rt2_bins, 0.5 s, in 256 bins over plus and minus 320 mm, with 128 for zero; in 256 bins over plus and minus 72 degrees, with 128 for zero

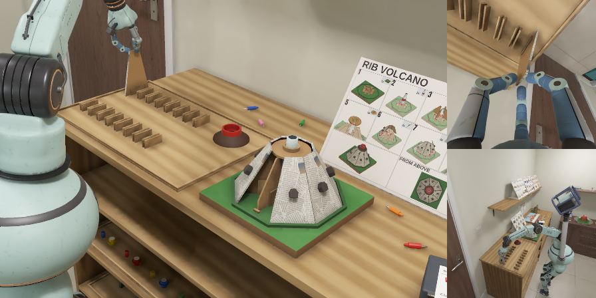R 557 458 965, 32 -1 -95, -1 100 -2, 18, tips 0 -17 147, 15 9 146, -15 9 147. Base. Camera -461 -985 1567, 62 62 -49, 71 -70 3

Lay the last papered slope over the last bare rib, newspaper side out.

0 128 128 123 128 128 128 252 128 131 128 125 126 128 131 126 128 128 128 128
